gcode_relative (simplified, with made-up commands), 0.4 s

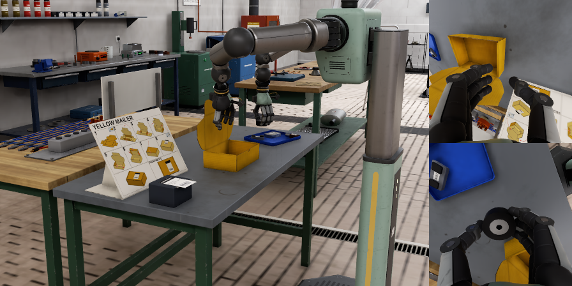R 531 -278 142, -1 0 -100, -86 50 1, 52, tips 0 -38 145, 23 22 147, 0 32 146, -23 23 147. L 489 209 226, 17 -37 -91, 3 93 -37, 30, tips 0 25 145, 23 -22 146, 0 -23 147, -23 -23 147. Base. Camera -503 2035 661, 48 -85 -24, -87 -49 0

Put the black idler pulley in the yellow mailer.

T1 G91 G1 X3.2 Y77.2 Z2.3 A-0.1 B-0.3 C9.9 S37.0
T2 G91 G1 X0.0 Y0.3 Z-0.1
